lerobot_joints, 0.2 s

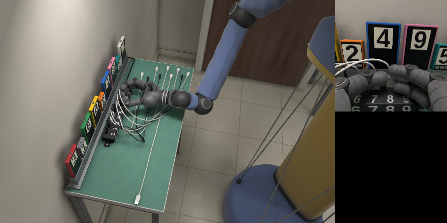R joints -1 40 -46 93 76 -30 123, 669 -548 865, 77 -62 -13, -63 -78 -1, 3, tips 0 -16 159, 15 5 160, -15 14 161. Torso joints 929. Base. Camera 896 324 1889, -28 -54 -79, -91 41 4
{"j1.pos": -0.6, "j2.pos": 39.8, "j3.pos": -46.4, "j4.pos": 92.9, "j5.pos": 75.7, "j6.pos": -30.1, "j7.pos": 122.5, "grip.pos": 2, "thumb_x.pos": 0.0, "thumb_y.pos": -16.0, "thumb_z.pos": 158.8, "index_x.pos": 15.2, "index_y.pos": 5.3, "index_z.pos": 159.9, "middle_x.pos": -15.2, "middle_y.pos": 14.1, "middle_z.pos": 160.8, "t1.pos": 928.6, "forward.pos": 0.0, "left.pos": 0.0, "turn_left.pos": 0.0}

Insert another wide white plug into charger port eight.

{"j1.pos": -0.5, "j2.pos": 39.7, "j3.pos": -46.5, "j4.pos": 92.6, "j5.pos": 75.6, "j6.pos": -30.0, "j7.pos": 122.7, "grip.pos": 0, "thumb_x.pos": 0.0, "thumb_y.pos": -2.0, "thumb_z.pos": 150.8, "index_x.pos": 15.2, "index_y.pos": -5.7, "index_z.pos": 153.9, "middle_x.pos": -15.2, "middle_y.pos": 2.1, "middle_z.pos": 154.8, "t1.pos": 928.3, "forward.pos": 0.1, "left.pos": 0.1, "turn_left.pos": 0.0}
